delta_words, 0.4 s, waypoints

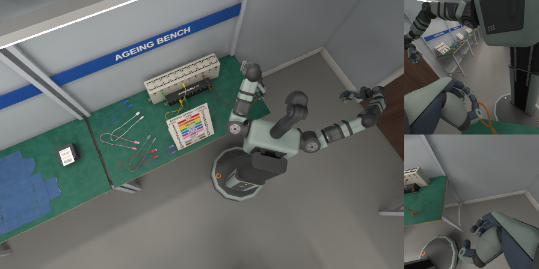R 928 1377 671, -71 60 -38, 0 54 84, 10, tips 14 23 91, 14 55 91, 6 37 62, -8 34 56. L 402 1425 700, -20 89 -41, -90 0 44, 0, tips 15 -30 91, 17 -40 91, 6 -38 53, -8 -36 47. Base. Camera 2523, 2 95 30, 100 -2 0

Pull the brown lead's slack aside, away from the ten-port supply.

R right 0 close 1t500499500i500500500m500500500r500500500 L right 0 open 1t500494497i500505496m500500499r500501501 B500500500
